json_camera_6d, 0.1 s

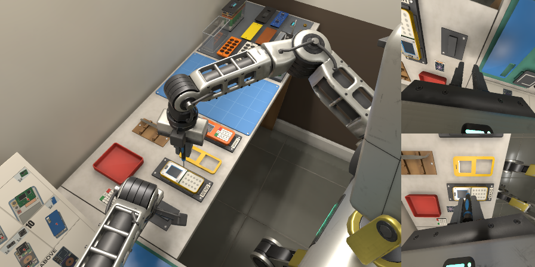R -44 44 778, -3 61 79, 95 25 -16, 16. L -139 207 717, -13 45 88, -47 75 -46, 20. Base. Camera 759, 3 -61 -79
{"right": {"position": [-0.044, 0.044, 0.778], "rotation": [0.296, -0.752, 0.589, 0.955, 0.252, -0.158], "gripper": 0.016}, "left": {"position": [-0.139, 0.207, 0.717], "rotation": [0.870, 0.479, -0.115, -0.474, 0.752, -0.458], "gripper": 0.020}, "base": [0.000, 0.000, 0.000]}

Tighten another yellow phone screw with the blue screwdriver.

{"right": {"position": [-0.048, 0.043, 0.781], "rotation": [-0.204, -0.780, 0.592, 0.979, -0.143, 0.148], "gripper": 0.000}, "left": {"position": [-0.139, 0.207, 0.717], "rotation": [0.870, 0.479, -0.115, -0.474, 0.752, -0.458], "gripper": 0.020}, "base": [0.000, 0.000, 0.000]}
